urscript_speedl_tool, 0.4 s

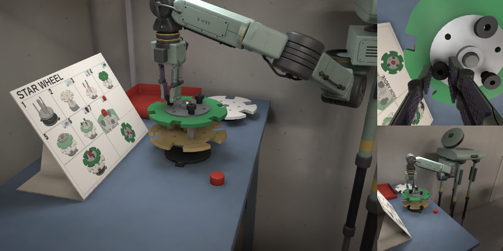R -58 336 1024, 0 100 0, 84 0 -54, 25. Base. Camera 1380, -1 39 92, 100 1 0

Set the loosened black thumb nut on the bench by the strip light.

speedl(in_tool([-0.001, 0.000, 0.000, -0.01, 0.00, -2.23]), a=5)
rq_move(214)
set_base([0.000, 0.000, 0.000])
